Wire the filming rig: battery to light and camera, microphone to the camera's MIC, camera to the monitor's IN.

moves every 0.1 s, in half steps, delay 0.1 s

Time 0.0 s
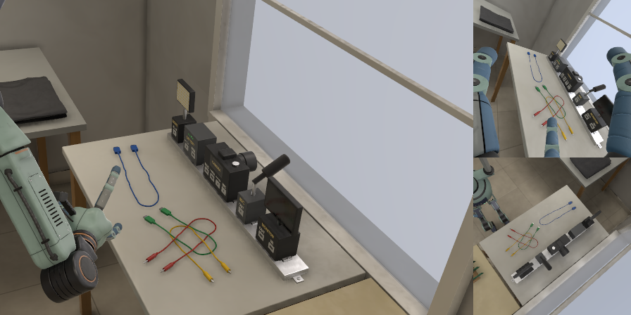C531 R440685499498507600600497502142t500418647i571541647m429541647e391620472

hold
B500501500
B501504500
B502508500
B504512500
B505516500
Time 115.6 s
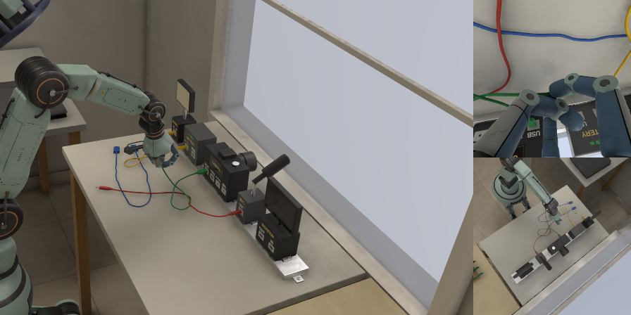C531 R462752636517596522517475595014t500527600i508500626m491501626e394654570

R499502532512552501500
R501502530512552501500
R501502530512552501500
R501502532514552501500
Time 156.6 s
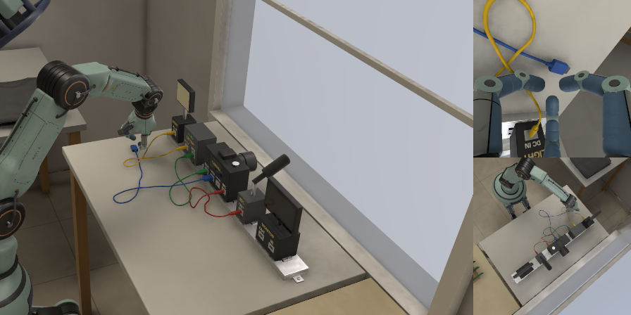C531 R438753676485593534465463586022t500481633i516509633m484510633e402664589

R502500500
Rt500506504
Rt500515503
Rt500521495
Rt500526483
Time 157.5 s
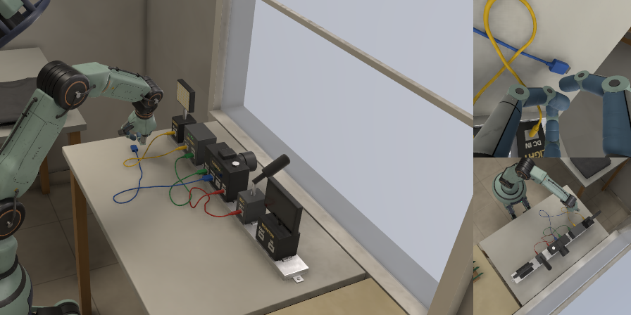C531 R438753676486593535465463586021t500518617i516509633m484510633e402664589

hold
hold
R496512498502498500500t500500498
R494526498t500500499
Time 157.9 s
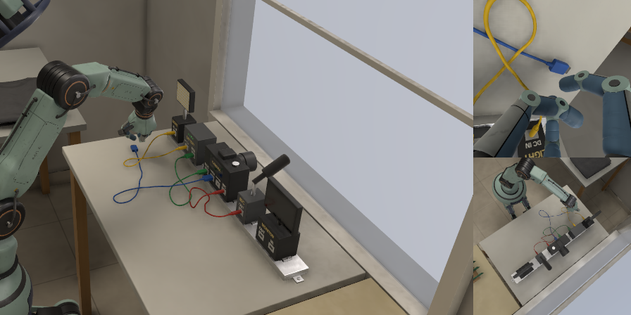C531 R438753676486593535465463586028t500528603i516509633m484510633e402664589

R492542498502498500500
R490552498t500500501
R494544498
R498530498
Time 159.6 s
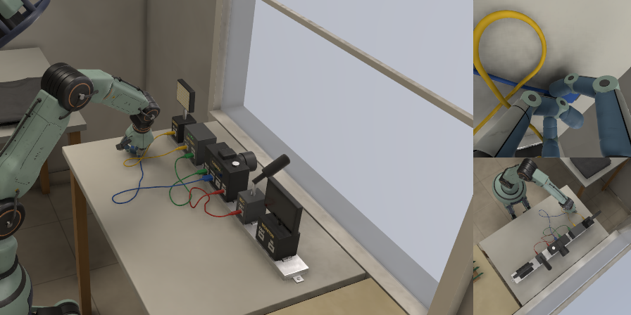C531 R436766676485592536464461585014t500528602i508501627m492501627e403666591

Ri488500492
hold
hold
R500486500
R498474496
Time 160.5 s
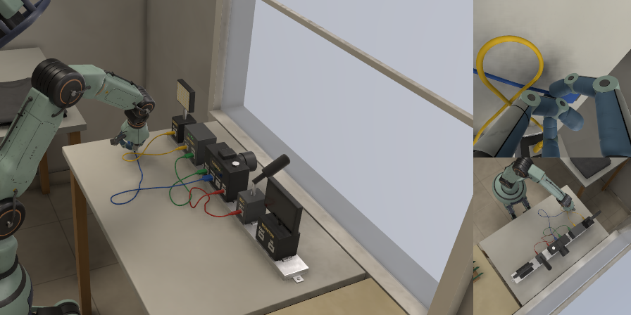C531 R432758669487593536469462587013t500527600i508501627m492501627e399661585

R451484394496528502500
R465486384494530502500
R489490377494530502500
R513494376494530502500
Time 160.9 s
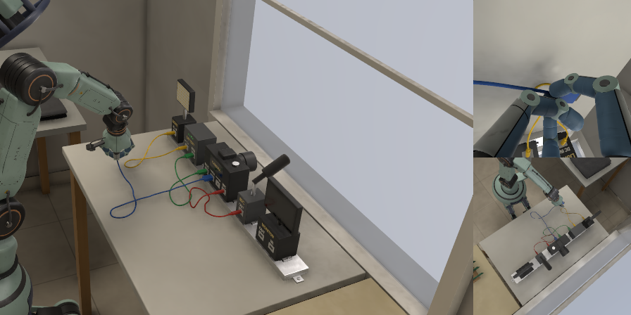C531 R423755646494594535488465593014t500528600i508501626m492501627e387651567

R529498377494528502500
R537500379496528502500
R543500382496528502500
R551498382494528500500
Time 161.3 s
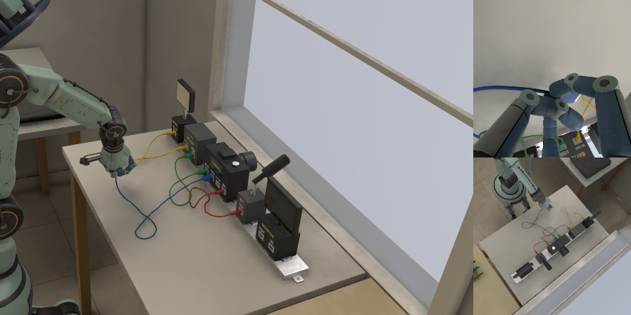C531 R429755620500594534509466594013t500527600i508501626m492501627e376647554

R563496389494530498500
R572494397494532496500
R584492406492532494500
R596490414490532492500
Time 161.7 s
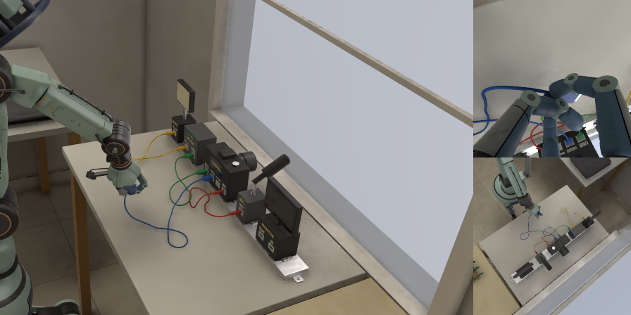C531 R443754597509595531529468590013t500527600i508501626m492501627e369647554

R603488424492530490500
R607486429494530490500
R609488431494532490500
R609492433498532490500
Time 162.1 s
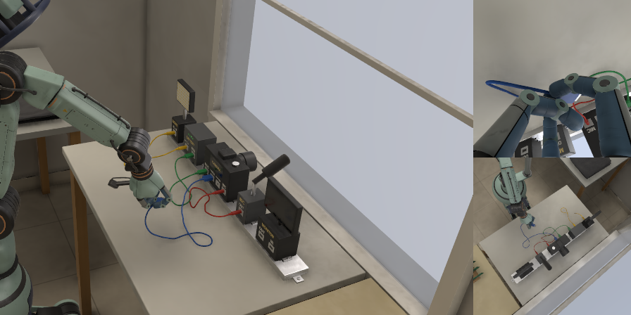C531 R464751580520595523547470583014t500528600i508501626m492501627e376648559

R611494433502530492500
R611498431504528496500
R611502431506528498500
R611504429510528498500
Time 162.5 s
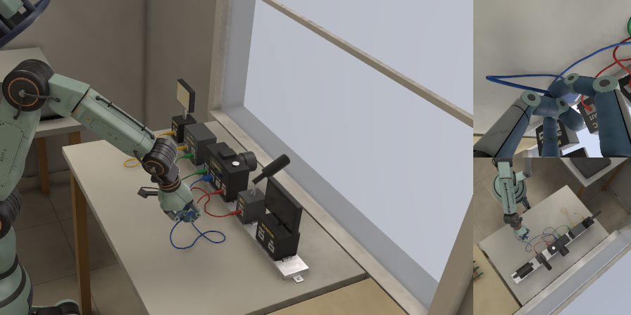C531 R487750566528594520563466570013t500527600i508501626m492501627e391651559

R609508429512526503500
R609510431514526505500
R609512433516526505500
R603514436514524505500
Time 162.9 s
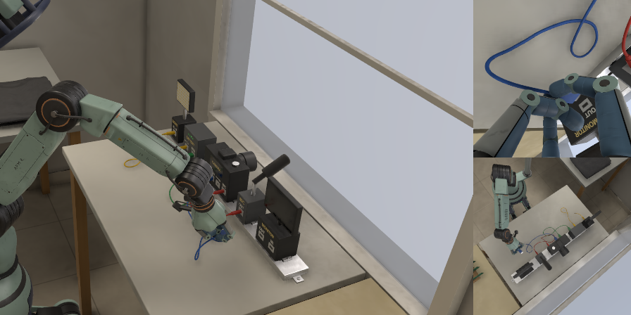C531 R511751551529593523576463553014t500528600i508501626m492501627e411660554

R588526456510518502500
R571534479508512502500
R550534496504508500500
R530526505
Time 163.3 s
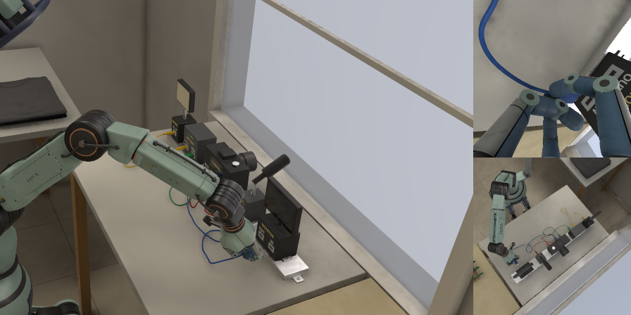C531 R528757543529592527583462540013t500527600i508501626m492501627e428674547

R512512507
hold
hold
R504492502
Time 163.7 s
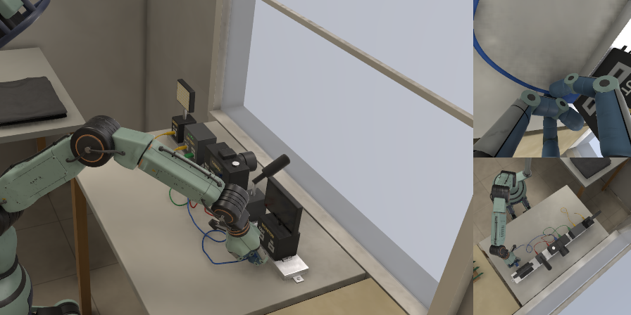C531 R531759544530592526583462540013t500528600i508501626m492501627e432678547

R510484504498500500500
R516484507
R520488509498502500500
R518494511
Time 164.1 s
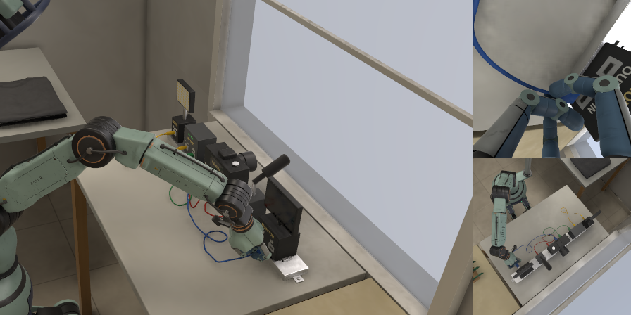C531 R533756545530592525583462540014t500528600i508501626m492501627e432678547

R516498511502500496500
R518498509506500490500
R518498509509500486500
R520500511509500482500
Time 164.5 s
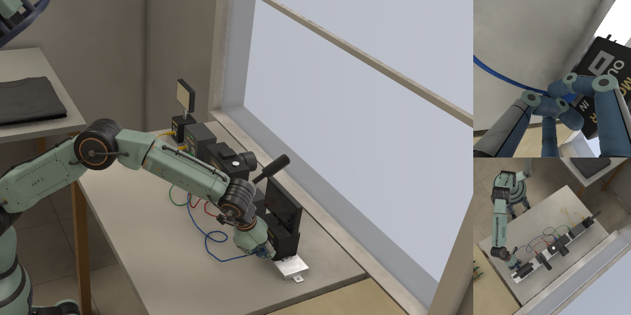C531 R537756546534590527582458538014t500527600i508498625m491499625e434680547

R520500511509500482500
R520500511507500484500
R520500511507500486500
Rt500500501i488506496m511505496
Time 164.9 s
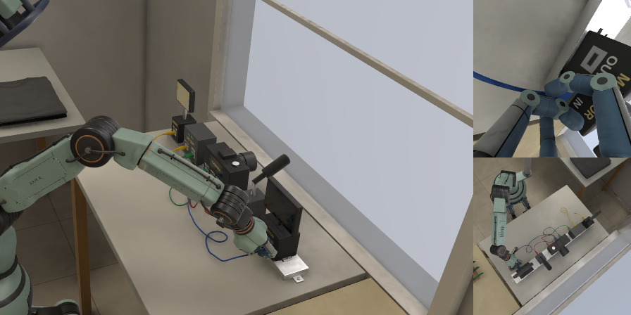C531 R539756548544584532576446536016t500528600i508495622m492495623e432678547

R512500507m507504498
R506500502i492504498
R498500498t500501502
R490500494
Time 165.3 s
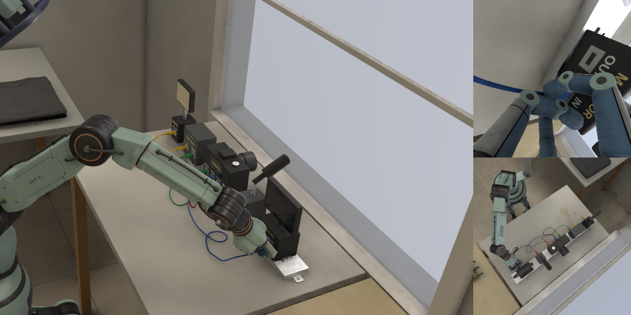C531 R539755548546582533575444535016t500528601i508494622m491494622e431677547

R486500491500500500500
hold
Rt500499497i492500495
R496500498t500499498i492500495m508500495
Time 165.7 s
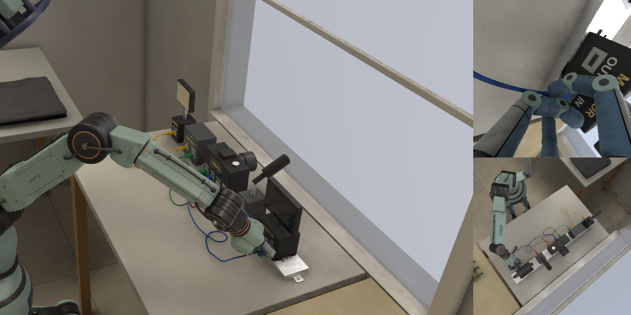C531 R538755547546582533575444535015t500529602i508499625m491499625e430676547

Ri492501496m508500496
R496498498t500490514i505506508m496505508
R496488498t500463530i511510509m490510509
R496476496t500459528i513512508m488511508
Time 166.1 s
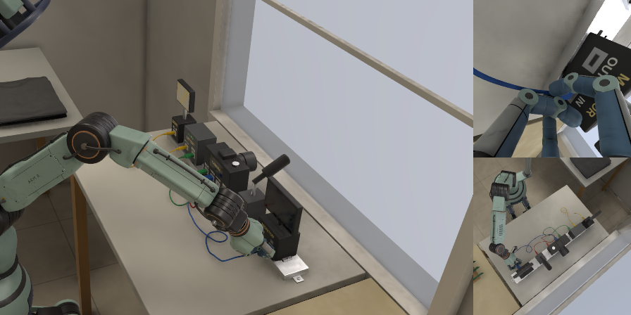C531 R537755547546582533575444535013t500523608i509501629m490501629e430675547

R493462488496500504500t500468518i510511504m491511504
R487454477490500508500t500477508i506509502m495509502
R480456461484500509500t500489503i499501499m501502499
R476464449479500513500t500496501i496497498m503497498
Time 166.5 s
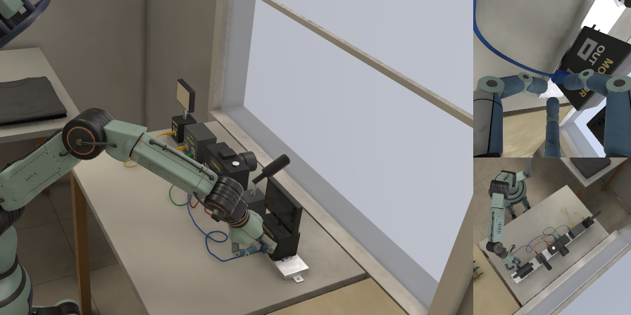C531 R535747543543585529577448538029t500482633i521513635m480513635e427673546

R480474457483500511500
R487486473490500508500t500502500
R493494488494500506500
hold
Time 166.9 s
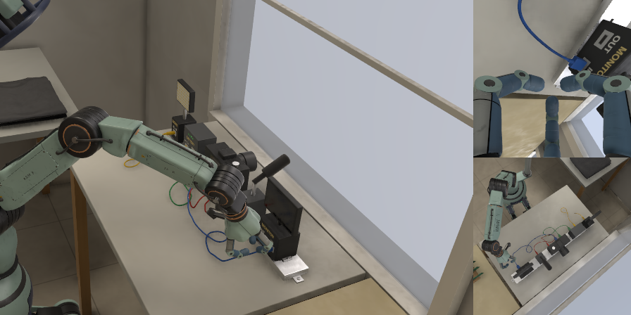C531 R531742535537591520580458543023t500481633i517510633m483510633e425671546

hold
Rm501500500
R500498500t500494500i505503500m495503500
R494492496500506500500t500485502i516509506m485509506
R484482491498514500500t500483506i516509507m484509507
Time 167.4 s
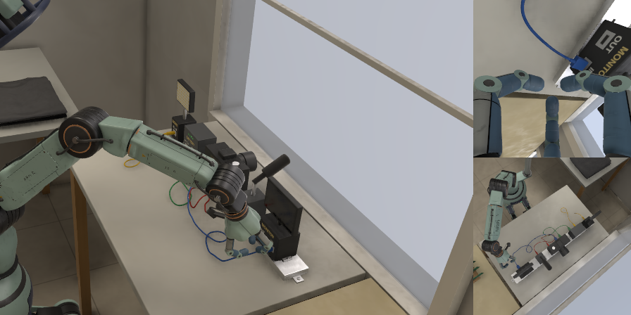C531 R530742535536591519581459542027t500478633i518511633m482511633e426672546

R469464485498526500500t500488505
R455450478498538500500
R443440472498546500500m498501500
R437436469500552500500
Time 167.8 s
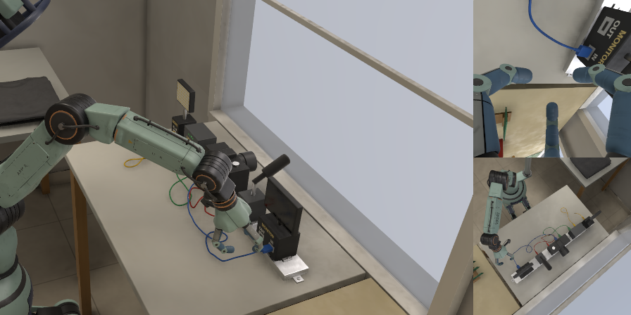C531 R523733531540591509588459524059t500464639i532519640m468519640e418665548

R439440469500550498500
R447450474502544498500
R463466480502534498500t500498501
R477480487502522500500
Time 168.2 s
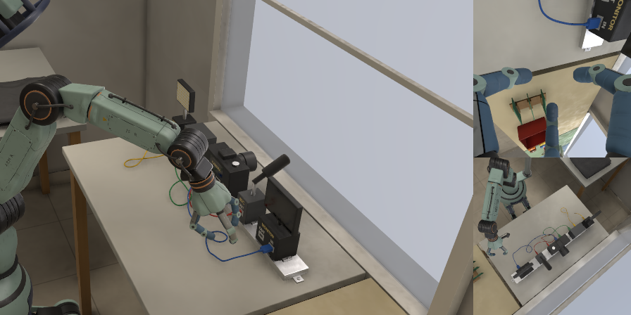C531 R510722524542590496590457491059t500464639i533519640m467519639e403656552

R490492494500510500500
R498496498
hold
hold
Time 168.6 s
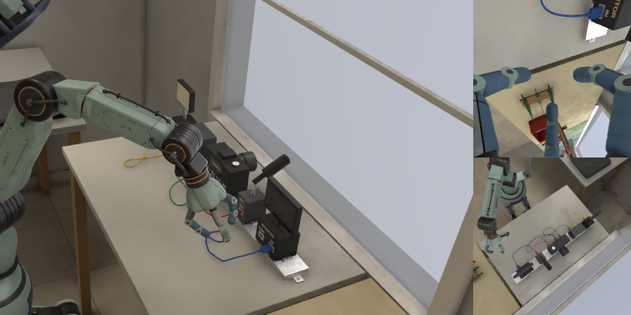C531 R508720523542590493589457485060t500462640i533519640m467519639e400654553

hold
hold
hold
hold
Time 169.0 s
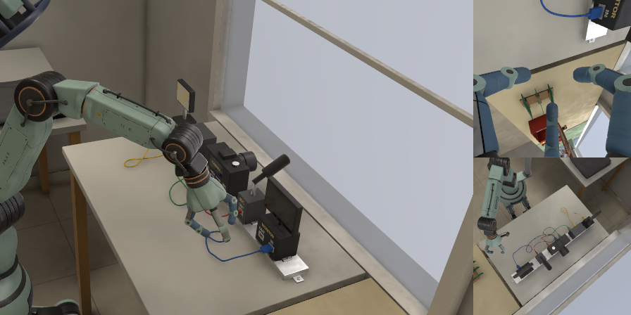C531 R508720523542590493589457485060t500462640i533519640m467519639e400654553

hold
hold
hold
hold
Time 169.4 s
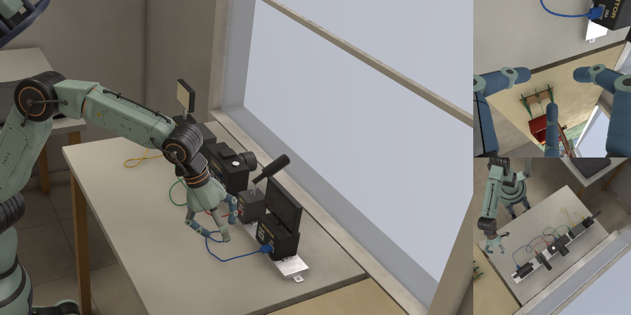C531 R508720523542590493589457485060t500462640i533519640m467519639e400654553

done
